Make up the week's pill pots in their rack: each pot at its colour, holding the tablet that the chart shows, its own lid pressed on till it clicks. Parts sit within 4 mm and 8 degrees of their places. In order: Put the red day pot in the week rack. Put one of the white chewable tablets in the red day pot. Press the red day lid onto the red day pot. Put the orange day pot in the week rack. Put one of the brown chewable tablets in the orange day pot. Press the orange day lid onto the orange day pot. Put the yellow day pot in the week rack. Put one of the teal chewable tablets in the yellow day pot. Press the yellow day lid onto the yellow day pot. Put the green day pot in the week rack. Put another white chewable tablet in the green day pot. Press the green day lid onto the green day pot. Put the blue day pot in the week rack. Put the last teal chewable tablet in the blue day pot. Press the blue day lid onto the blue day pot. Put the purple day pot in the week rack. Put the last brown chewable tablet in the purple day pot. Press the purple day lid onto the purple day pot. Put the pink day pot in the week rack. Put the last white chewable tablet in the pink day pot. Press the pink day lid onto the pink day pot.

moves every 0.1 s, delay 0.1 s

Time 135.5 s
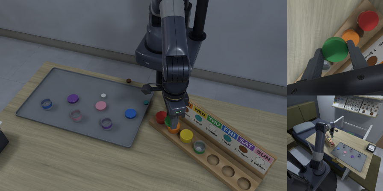C548 R527688382499600500479500598044e522594460

R547512479500497499500
R542519482
R534524486
R519526492
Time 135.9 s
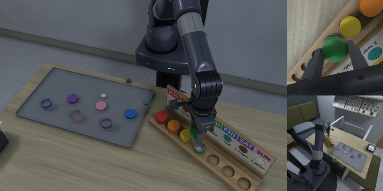C548 R543695374500600500476500597044e529602453

R506522498
R500513501
hold
hold
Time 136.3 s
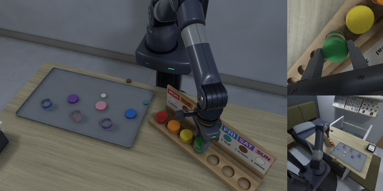C548 R547703373500600500476500597044e532607448

hold
hold
hold
R498499502
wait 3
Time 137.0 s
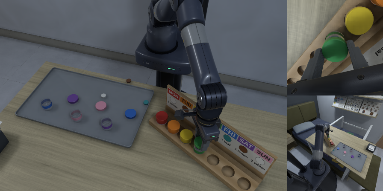C548 R546703373500600500476500597044e532607448

R499502501
R499506501
R499508501
R499508501
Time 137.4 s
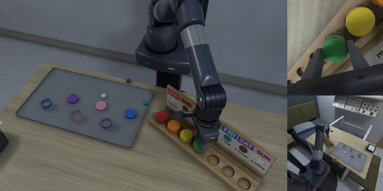C548 R546705373500600500476500597044e532608448

R499508501
R500507501
R500506501
R500509502
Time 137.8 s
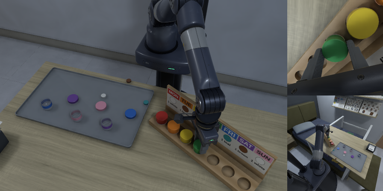C548 R546707373500600499476501597044e532609447

hold
R499508501
hold
hold
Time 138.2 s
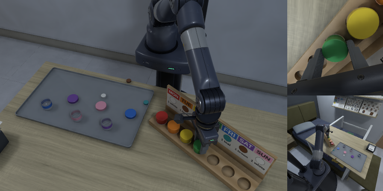C548 R546708373500600499476501597044e532609447

R499501502
R499494502
R499493502
hold
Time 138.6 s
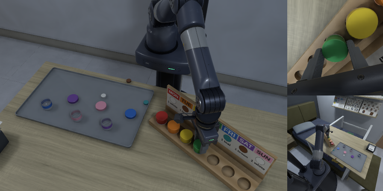C548 R546706373500600500476500597044e532609447

hold
hold
R500502501
R500504501500500500515
R499503501500500500506
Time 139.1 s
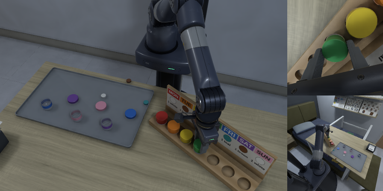C548 R546707373500600500476500597047e532609447

hold
R499499501
hold
hold
R499485501
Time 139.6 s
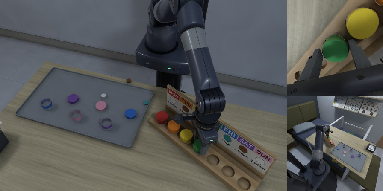C548 R546707373500600500476500597050e532609447

R496471502
R484466507
R471469512
R459475516
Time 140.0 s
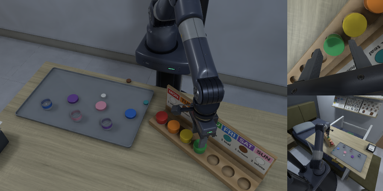C548 R542696374500600500476500597050e530604451

R454483518500500500508
R451488519
R450491519
R449493519
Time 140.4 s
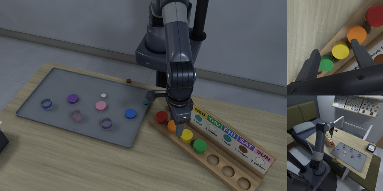C548 R519689383500600500476501597058e519594460

R449495520
R449497520
R449498519
R449499519500500501500
